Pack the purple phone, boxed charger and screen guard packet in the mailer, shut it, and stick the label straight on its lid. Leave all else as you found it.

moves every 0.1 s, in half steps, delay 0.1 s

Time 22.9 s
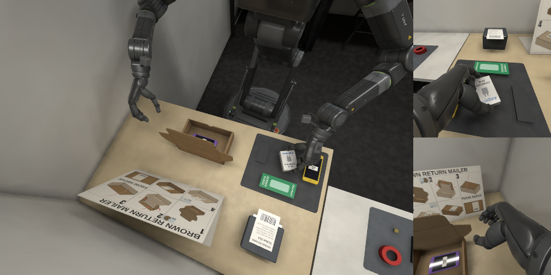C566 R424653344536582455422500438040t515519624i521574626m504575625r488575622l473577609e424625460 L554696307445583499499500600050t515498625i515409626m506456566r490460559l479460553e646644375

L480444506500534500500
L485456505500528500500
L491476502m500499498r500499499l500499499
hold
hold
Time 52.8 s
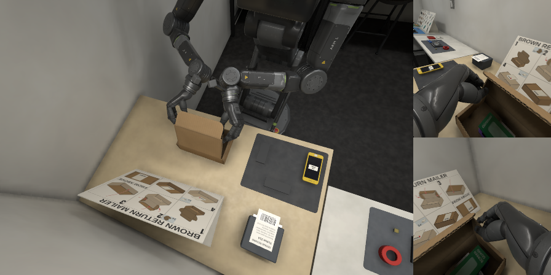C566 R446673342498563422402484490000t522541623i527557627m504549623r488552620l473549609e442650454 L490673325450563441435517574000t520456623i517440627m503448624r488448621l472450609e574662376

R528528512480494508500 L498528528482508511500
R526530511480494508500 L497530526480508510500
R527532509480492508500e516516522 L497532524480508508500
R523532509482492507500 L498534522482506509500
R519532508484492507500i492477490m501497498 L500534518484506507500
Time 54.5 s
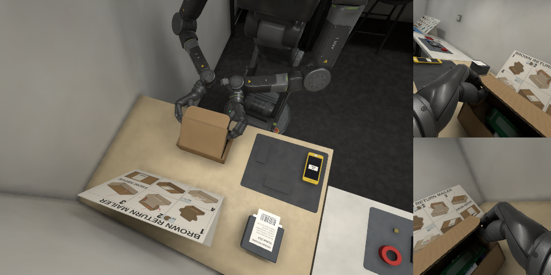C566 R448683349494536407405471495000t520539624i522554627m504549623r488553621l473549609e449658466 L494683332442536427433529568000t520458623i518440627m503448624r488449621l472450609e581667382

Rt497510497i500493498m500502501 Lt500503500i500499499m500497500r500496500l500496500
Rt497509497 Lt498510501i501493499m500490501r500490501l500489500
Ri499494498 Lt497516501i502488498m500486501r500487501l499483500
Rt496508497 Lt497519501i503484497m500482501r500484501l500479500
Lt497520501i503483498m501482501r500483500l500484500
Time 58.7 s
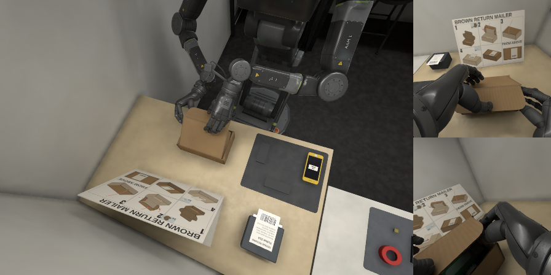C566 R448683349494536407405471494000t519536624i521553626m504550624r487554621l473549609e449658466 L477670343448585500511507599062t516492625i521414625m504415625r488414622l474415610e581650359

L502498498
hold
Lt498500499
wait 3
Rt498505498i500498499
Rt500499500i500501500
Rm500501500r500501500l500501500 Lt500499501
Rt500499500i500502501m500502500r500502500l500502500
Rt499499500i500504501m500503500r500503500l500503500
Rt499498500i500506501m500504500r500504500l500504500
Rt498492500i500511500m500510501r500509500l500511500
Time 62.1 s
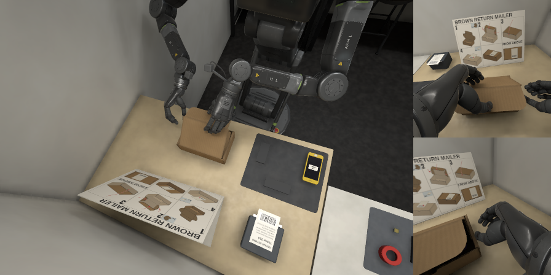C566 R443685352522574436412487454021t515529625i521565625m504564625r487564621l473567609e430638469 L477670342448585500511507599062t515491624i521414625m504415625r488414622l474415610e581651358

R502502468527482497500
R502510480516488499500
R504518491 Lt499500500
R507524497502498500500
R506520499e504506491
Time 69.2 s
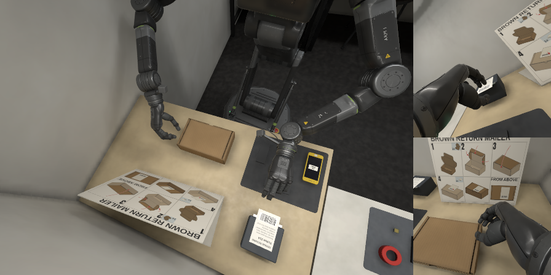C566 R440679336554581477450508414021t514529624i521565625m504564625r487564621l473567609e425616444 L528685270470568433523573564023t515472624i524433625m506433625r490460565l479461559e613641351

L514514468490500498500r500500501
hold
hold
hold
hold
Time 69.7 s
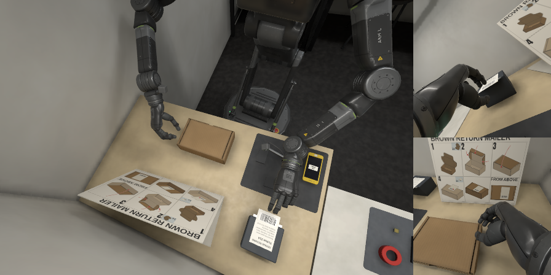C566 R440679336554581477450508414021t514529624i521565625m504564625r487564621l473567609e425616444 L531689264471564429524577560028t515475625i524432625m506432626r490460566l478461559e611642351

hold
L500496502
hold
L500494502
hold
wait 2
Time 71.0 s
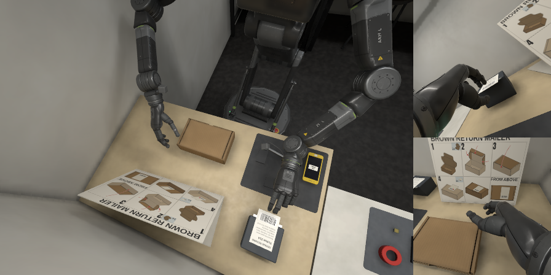C566 R440679336554581477450509414040t567568603i525624614m504622625r485604622l466588607e425616444 L531688264471564429524577560028t515475625i524432625m506432626r490460566l478461559e611642351

Rt489525480i501511490l496525483
Rt493508495i499499501m500503497l499509491
Rt498494506i493477518m499478514r500493505l500500499
Rt494479512i490445528m499431516r502451520l503478514
Rt483466511i493420520m501404483r505410499l511439511
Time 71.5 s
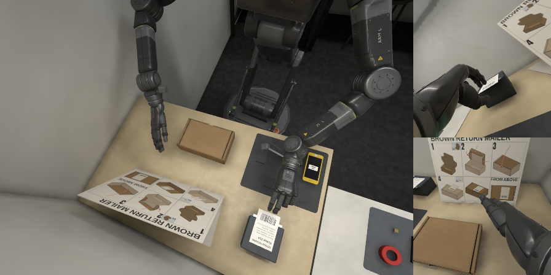C566 R440679336554581477450508414017t558598581i522627612m504633618r483635606l460619589e425616444 L531688264471564429524577560028t515475625i524432625m506432626r490460566l478461559e611642351

Rt471457500i498434506m503426454r507415460l516424482
Rt471463492i501465498m502468458r506453451l513446461
Rt481477495l509482466
Rt491490497i500498500m500498493l503498486
Rt498497499m500500495r500500494l501499494
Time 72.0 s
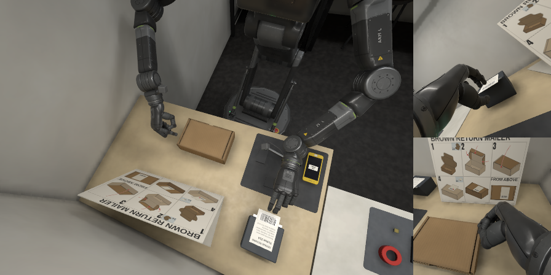C566 R440679336554581477450508414000t523546582i517552626m506543578r490540571l478539564e425616444 L531688264471564429524577560028t515475625i524432625m506432626r490460566l478461559e611642351

Rt498498498i500496499l500500496 L494498489
Ri500497499 L485498464
L480496455
L486496469
L494496487
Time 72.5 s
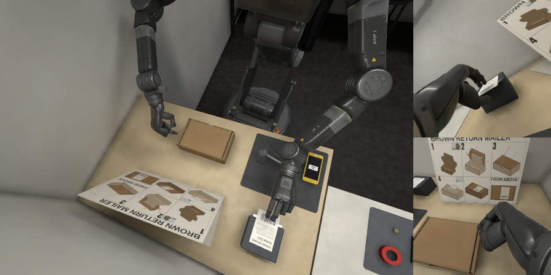C566 R440679336554581477450509414000t521544580i517548624m506544574r490540566l478538560e425616444 L528688257471564429524577560028t515475625i524432625m506432626r490460566l478461559e603642350

hold
hold
hold
hold
Lt500495499i500502500m500503499
Lt500493499i500504500m500506499
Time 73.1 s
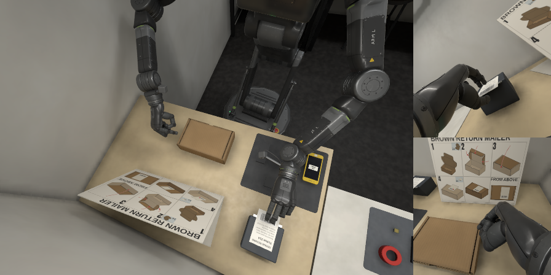C566 R440679336554581477450508414000t521544580i517548624m506544574r490540566l478538560e425616444 L528688256471564429524577560028t515475625i524432625m506432626r490460566l478461559e602642350

Lt500494500i500504500m500505500
Lt500496500i500504500m500504500
Lt500497500i500504500m500504500
Lt500496500i500504500m500505500
Lt500496500i500505500m500504500
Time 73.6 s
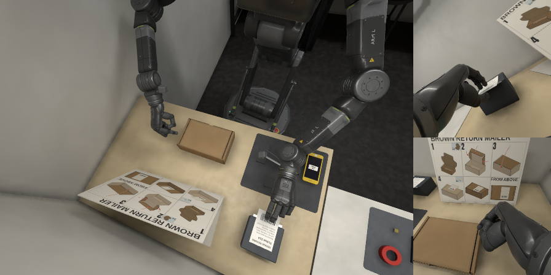C566 R440679336554581477450508414000t521544580i517548624m506544574r490540566l478538560e425616444 L528688256471564429524577560013t515467624i524438625m506439625r490460566l478461559e602642350

Lt500496500i500505500m500505500
Lt500496500i500505500m500505500
Lt500496500i500505500m500505500
Lt499496500i500505500m500505500
Lt500495500i500505500m500500499
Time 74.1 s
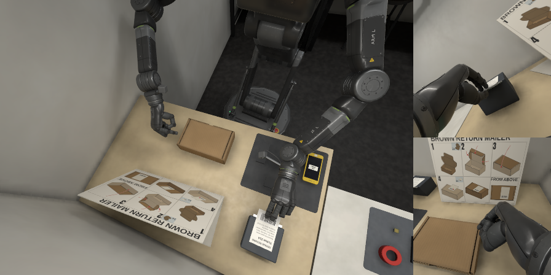C566 R440679336554581477450508414000t521544580i517548624m506544574r490540566l478538560e425616444 L528688256471564429524577560002t515462625i524445626m506446626r490460566l478461559e603642350

Lt500493498i499503499m500503498
Lt502482493i498507496m499508496r500500498l501499498
Lt503474487i496513493m499513493r500500497
Lt503474487i496514493m499514493r500500497l501500497
Lt503476488m499514492r500500497l500500498
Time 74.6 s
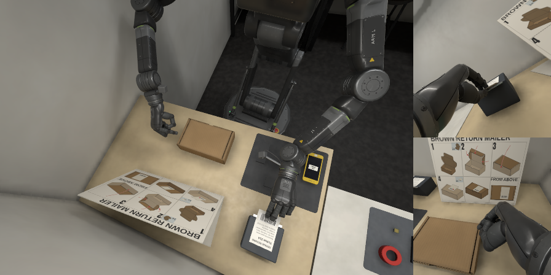C566 R440679336554581477450508414000t521544580i517548624m506544574r490540566l478538560e425616444 L528687256471564429524577559000t516458624i523447625m507446625r490460564l479460558e602642349

Li498514494r500500497l500500498
Lm496515492r500500497l500500498
Li498513494r500500497l501499498
Ll501499498
Lm501514493r500499498l500499498
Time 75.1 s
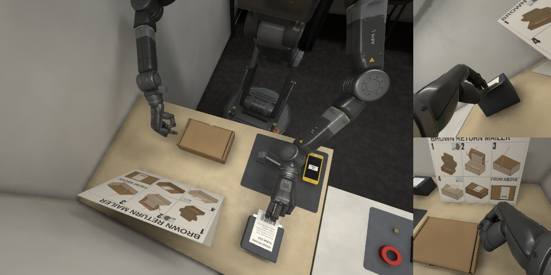C566 R440679336554581477450508414000t521544580i517548624m506544574r490540566l478538560e425616444 L527687256471564429524577559000t515458623i523448625m504447625r490460559l479460554e602642349

hold
L503500505
L506494509t503476489i498512495r500499498l500499498
L509478518
L513460529
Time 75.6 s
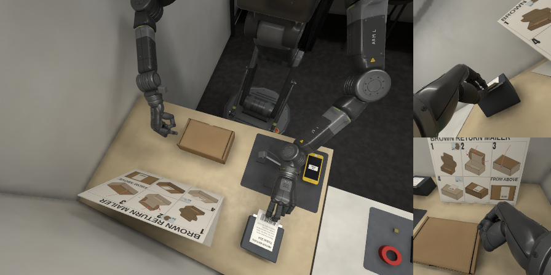C566 R440679335554581477450509414000t521544580i517548624m506544574r490540566l478538560e425616444 L528686257471564429524577559000t515457623i522447625m501449625r490458556l478458551e605641349

L515438536t502477489i498514494r499498499e560474496
L518422540t501479490i498516493e565464492
L520410545e567460493
L515412550t499478489i495514493e560462498
L489436557t497480490e527480497
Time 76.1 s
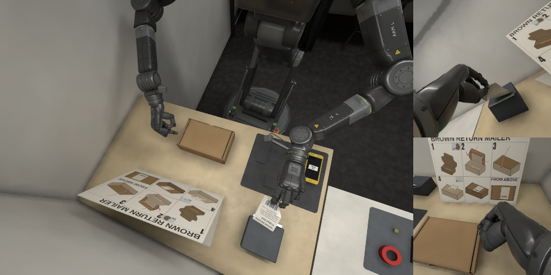C566 R440679336554581477450509414000t521544580i517548624m506544574r490540566l478538560e425616444 L532667268471564429524577560000t516452621i525448625m504457620r490457555l478458551e622633348

L459460563500498500500t499485493i494516492m502501500e492500498
L435486571t501486493i498519491m502501500e464520499
L424494573e451528500
L422502574t499485493i498514494m500504498e445532501
L422500574e438530504
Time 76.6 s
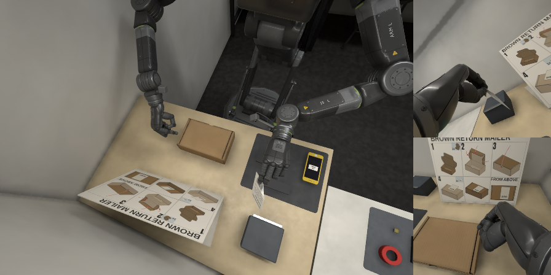C566 R440679336554581477450509414000t521544580i517548624m506544574r490540566l478538560e425616444 L519662283472565429524576560000t516453622i521447625m506454622r490457555l478458551e617635348

L424498575e433530507
L424498573t498485492i496517491m500503498e431530511
L424502573t498484492i495518491m500504498e428530512
L424500573i497516493e424526515
L424500573e423524519
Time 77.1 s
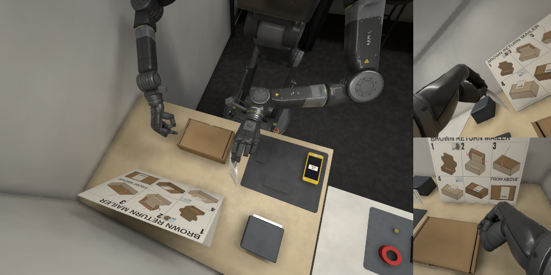C566 R440679336554581477450509414000t521544580i517548624m506544574r490540566l478538560e425616444 L497663304472564429523576560000t516452622i522446625m506454622r490457555l478458551e596644351

L422500574e420522525
L424502575t497484492i498517492m500503499e419520529
L424500573e418516533
L429500570i495518491e422512535
L434498566i492514493e426508536
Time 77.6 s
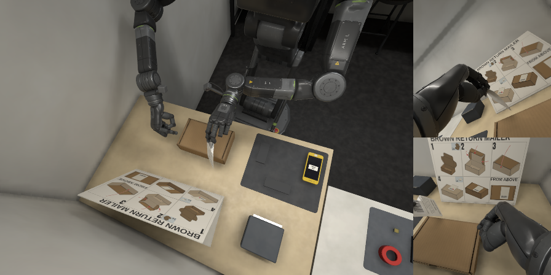C566 R440679336554581477450508414000t521544580i517548624m506544574r490540566l478538560e425616444 L477664322472564429524577560000t517452622i527450624m506454622r490457555l478458551e575649359

L446498555e439506531
L457500542i494517491e452504527
L469498533e463500521
L476498528
L487498516
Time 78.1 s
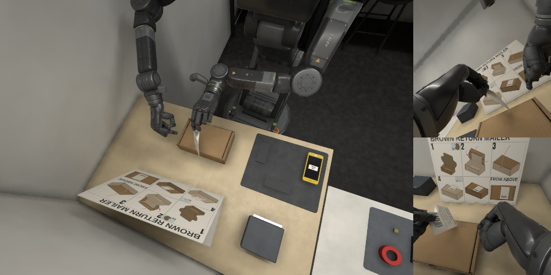C566 R440679336554581477450508414000t521544580i517548624m506544574r490540566l478538560e425616444 L466664333472564429524577560000t516452622i525449625m506454622r490457555l478458551e565650365

hold
hold
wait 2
Lt496484492i493518491m500502499
L506498501
hold
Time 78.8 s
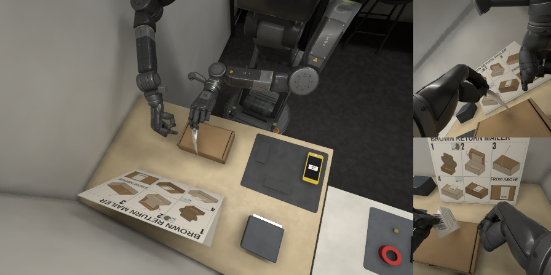C566 R440679336554581477450508414000t521544580i517548624m506544574r490540566l478538560e425616444 L465664334472564429524577560000t516452622i525449625m506454622r490457555l478458551e562650366

hold
hold
L502484500m500501500
L502470500
L502462498
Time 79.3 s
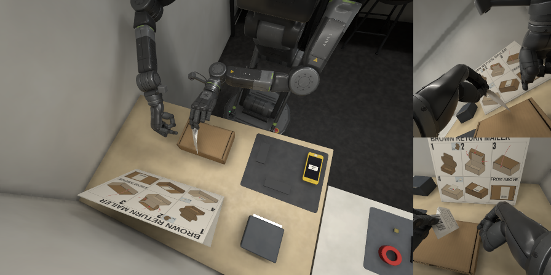C566 R440679336554581477450508414000t521544580i517548624m506544574r490540566l478538560e425616444 L465663334472564429524576560000t516452622i525449625m506454622r490457555l478458551e563650366

L504466501
L504478501t496485493i493519490
hold
hold
hold
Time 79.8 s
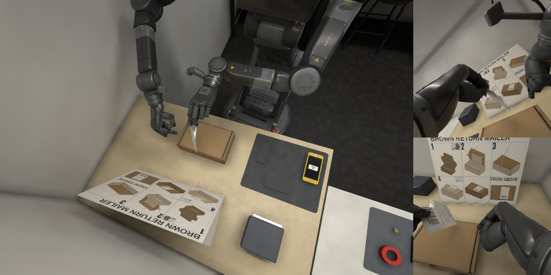C566 R440679336554581477450508414000t521544580i517548624m506544574r490540566l478538560e425616444 L465657334472564429524576560000t516452622i525449625m506454623r490457555l478458551e563649364

Lt497501500i500494501m501493502
Lm501494501
Li499494501m501494500
Li498497500m501494500
Li497502499m502493501
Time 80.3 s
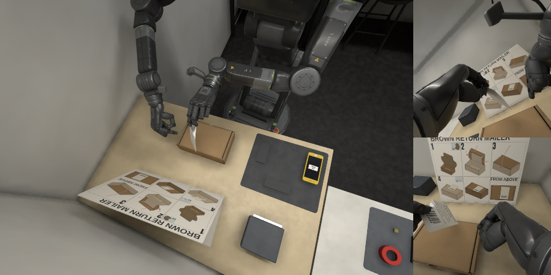C566 R440679336554581477450508414000t521544580i517548624m506544574r490540566l478538560e425616444 L465657334472564429524577560000t517451621i525443626m506452622r490457555l478458551e563649364

Li497507498m502491504
Li497509498m502489505
Lm501489505
hold
hold
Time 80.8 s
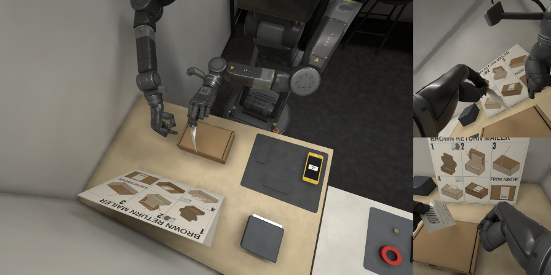C566 R440679336554581477450508414000t521544580i517548624m506544574r490540566l478538560e425616444 L465657334472564429524577560000t517451621i522442627m506449622r490457555l478458551e563649364

Lm501494500
Lt497501500m502494500
Lt498501500m502494499
Lm502494499
Lm503494499
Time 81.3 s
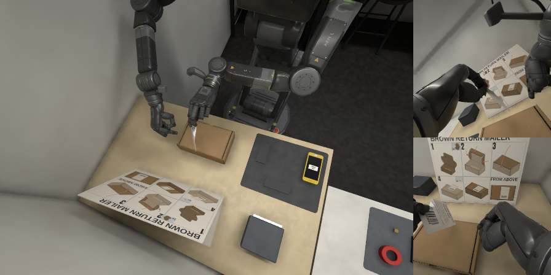C566 R440679336554581477450508414000t521544580i517548624m506544574r490540566l478538560e425616444 L465657334472564429524577560000t517451621i522442627m507446621r490457555l478458551e563649364

hold
Lm503493502
hold
hold
Lm501494499
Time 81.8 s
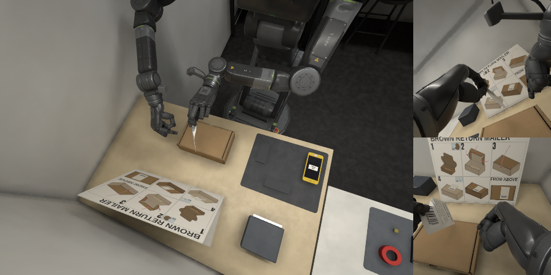C566 R440679336554581477450508414000t521544580i517548624m506544574r490540566l478538560e425616444 L465657334472564429524577560000t517452621i523442627m508444619r490457555l478458551e563649364

hold
Lm502494499
Lm503494500
Lm503493502
Lm504491503
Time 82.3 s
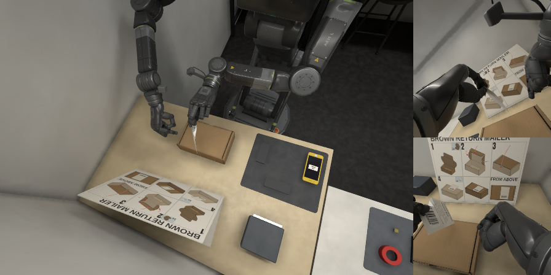C566 R440679336554581477450508414000t521544580i517548624m506544574r490540566l478538560e425616444 L465657334472564429524577560000t517452621i522443627m508442616r490457555l478458551e563649364

Lm504490504
hold
hold
Li498506498m501495499
Lm502495499
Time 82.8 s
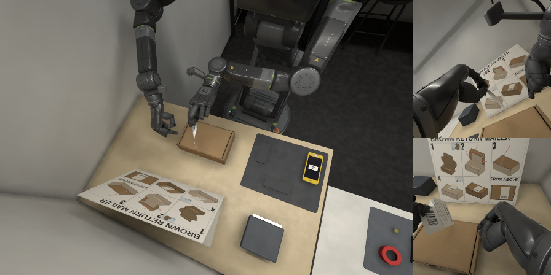C566 R440679336554581477450508414000t521544580i517548624m506544574r490540566l478538560e425616444 L465657334472564429524577560000t517453622i522443626m509439616r490457555l478458551e563649364

Lm503492502
Lm504491504
Lm504491504
Lt499499500m501490504
Lm499490504
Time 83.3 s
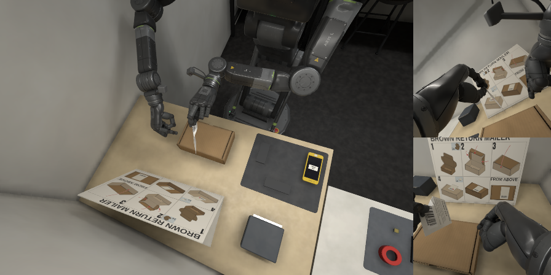C566 R440679336554581477450508414000t521544580i517548624m506544574r490540566l478538560e425616444 L465657334472564429524577560000t515453622i522443626m510434616r490457555l478458551e563649364

Lt502499500i499505498m499489503
Lt502499500i499502499m500489503
Li499502499m502489502
Lt501500500i499503499m503489502
hold
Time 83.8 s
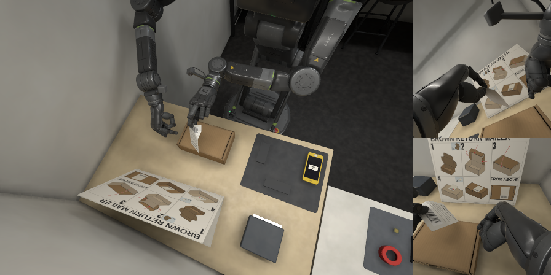C566 R440679336554581477450508414000t521544580i517548624m506544574r490540566l478538560e425616444 L465657334472564429524577560009t514454622i520444626m511415621r490457555l478458551e563649364

hold
Lm495505503
Li499504499m495505503
Li499504498m495505503
Lm495505502
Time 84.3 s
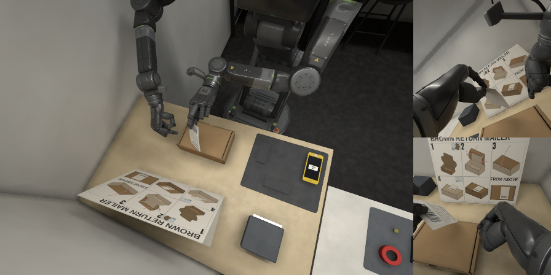C566 R440679336554581477450508414000t521544580i517548624m506544574r490540566l478538560e425616444 L465657334472564429524577560010t513455622i519445626m508414625r490457555l478458551e563649364

Li500504498m496505502
Lt502498499m497506502
Lm499506502
Li499505498m500507501
hold
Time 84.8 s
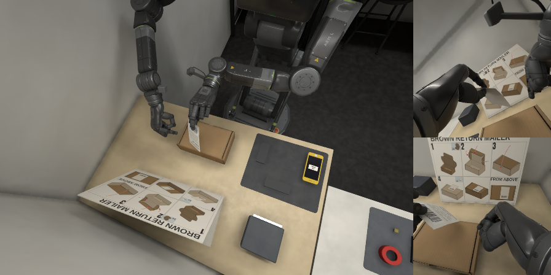C566 R440679336554581477450508414000t521544580i517548624m506544574r490540566l478538560e425616444 L465657334472564429524577560006t513455622i519445625m503422628r490457555l478458551e563649364

hold
Lm501503498
Lt502499500m500508500
Li500505498
Lt501500500m500507500
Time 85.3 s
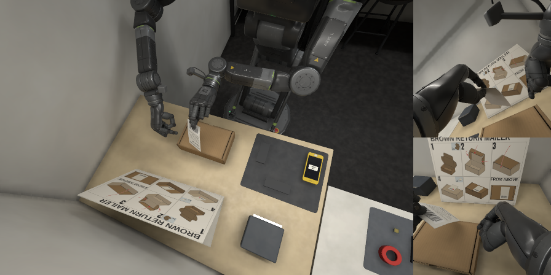C566 R440679336554581477450508414000t521544580i517548624m506544574r490540566l478538560e425616444 L465657334472564429524577560002t513456622i518446625m504431628r490457555l478458551e563649364

Lm500509498
Li500505498m500509498
Lm500508498
Lt501499499m501505498
hold
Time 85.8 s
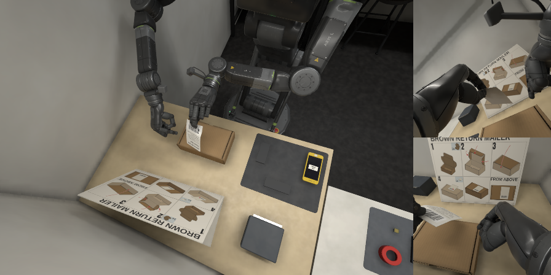C566 R440679336554581477450508414000t521544580i517548624m506544574r490540566l478538560e425616444 L465657334472564429524577560000t512458623i517447624m503442627r490457555l478458551e563649364

hold
hold
Lt501499501i502500500m500505497
Lt502499502i502501501m500508496
Lt503498502m500510495
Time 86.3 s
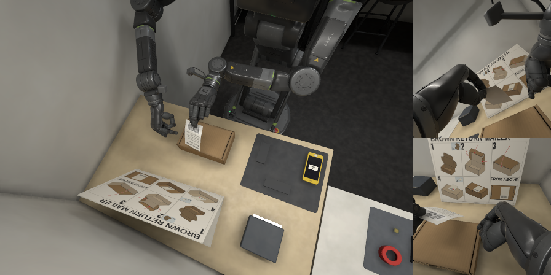C566 R440679336554581477450508414000t521544580i517548624m506544574r490540566l478538560e425616444 L465657334472564429524577560000t513459623i518448624m504445625r490457555l478458551e563649364

Lt504496501i502503500m500508495
Lt503493499i502505498m500505497
Lt502491497i502502499m501500500
hold
hold
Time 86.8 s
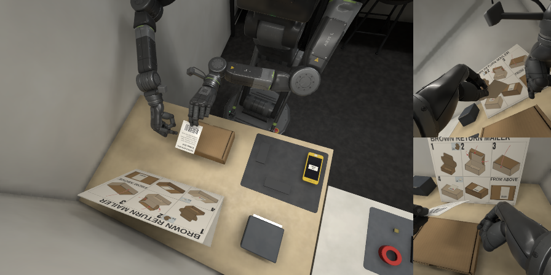C566 R440679336554581477450508414000t521544580i517548624m506544574r490540566l478538560e425616444 L465657334472564429524577560000t517461626i522447625m504453621r490457555l478458551e563649364

hold
hold
hold
hold
hold
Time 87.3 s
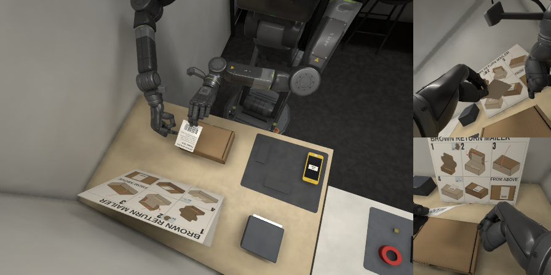C566 R440679336554581477450508414000t521544580i517548624m506544574r490540566l478538560e425616444 L465657334472564429524577560000t517460625i522446625m505451622r490457555l478458551e563649364

hold
hold
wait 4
L504500501502502492500
L504506503504502482500
L504508503505502476500
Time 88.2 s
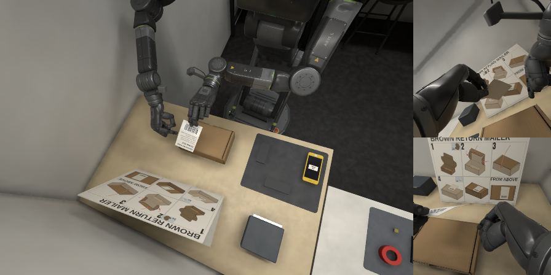C566 R440679336554581477450508414000t521544580i517548624m506544574r490540566l478538560e425616444 L465658334474566430527575560000t517460625i522446625m505451622r490457555l478458551e562648364

L504508503505502474500
L504508501505502476500e489486492
L504508501505502476500
L504508501505502476500
L504508503505502476500
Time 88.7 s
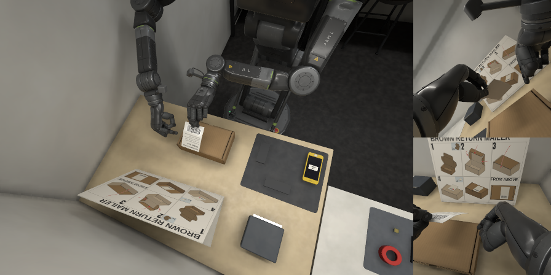C566 R440679336554581477450508414000t521544580i517548624m506544574r490540566l478538560e425616444 L466660334486572432542566562000t517460625i522446625m505451622r490457555l478458551e561646363

L504506503503502484500
hold
hold
hold
L502498500
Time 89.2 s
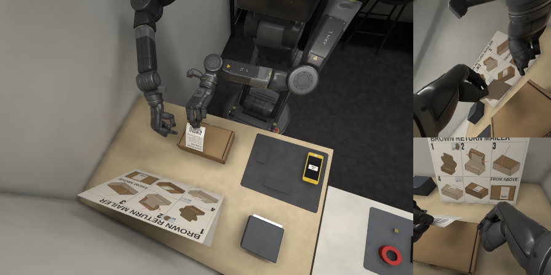C566 R440679336554581477450508414000t521544580i517548624m506544574r490540566l478538560e425616444 L466662334494575434550559563000t517460625i522446625m505451622r490457555l478458551e559645363

hold
hold
hold
L504502501502500502500
L504506503502502502500
L504508503
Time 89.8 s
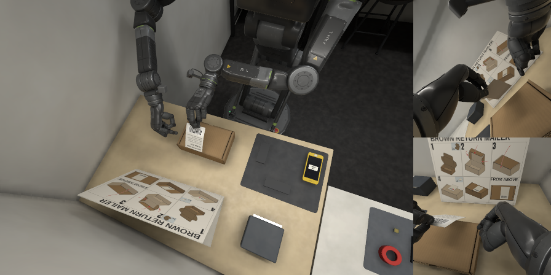C566 R440679336554581477450508414000t521544580i517548624m506544574r490540566l478538560e425616444 L466663334493575435549559563000t517460625i522446625m505451622r490457555l478458551e560645363

L504508503
L505508503
L505510505
L505512507
L505516507
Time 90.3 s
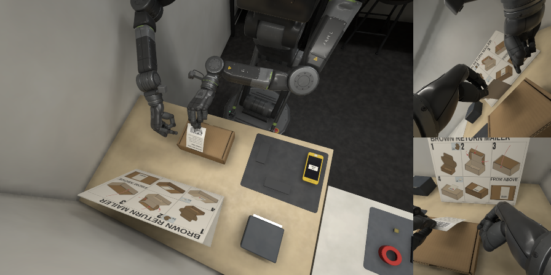C566 R440679336554581477450508414000t521544580i517548624m506544574r490540566l478538560e425616444 L467666335493575435550560563000t517460625i522446625m505451622r490457555l478458551e560646363

L506520509
L507526514
L509528518
L510526520
L511524518e503508507
